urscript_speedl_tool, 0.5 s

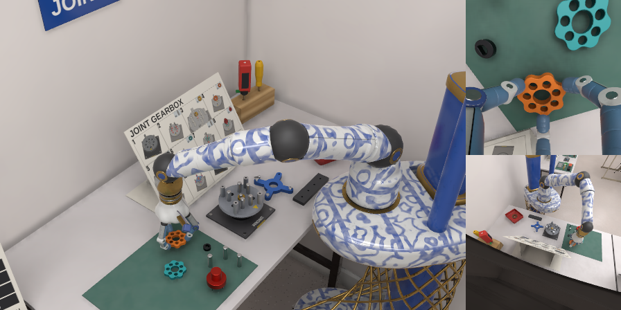R -166 1114 1043, 0 100 0, -100 0 1, 52, tips 0 -33 146, 30 17 146, -30 17 146. Base. Camera 1148, 0 62 78, 100 0 0

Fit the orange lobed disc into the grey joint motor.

speedl(in_tool([-0.076, -0.106, -0.098, 0.00, 0.00, -0.01]), a=5)
rq_move(189)
set_thumb([0.000, 0.000, 0.000])
set_index([0.000, 0.000, 0.000])
set_middle([0.000, 0.000, 0.000])
set_base([0.000, 0.000, 0.000])
